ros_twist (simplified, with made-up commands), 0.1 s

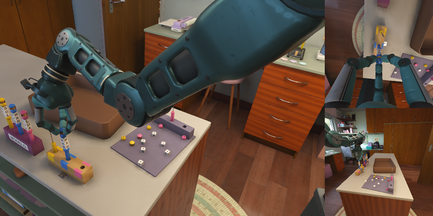R 551 -186 172, -1 0 -100, -59 -81 1, 13, tips 0 -14 152, 13 8 152, -13 7 152. Base. Camera 158 244 614, 20 -80 -56, -96 -28 6

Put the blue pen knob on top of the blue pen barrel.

twist: {linear: {x: -0.001, y: -0.005, z: 0.000}, angular: {x: -0.02, y: -0.06, z: -2.10}}
gripper: {position: 0.000}
thumb: {thumb_x: 0.000, thumb_y: 0.000, thumb_z: 0.000}
index: {index_x: 0.000, index_y: 0.000, index_z: 0.000}
middle: {middle_x: 0.000, middle_y: 0.000, middle_z: 0.000}
cmd_vel: {linear: {x: 0.000, y: 0.000}, angular: {z: 0.00}}
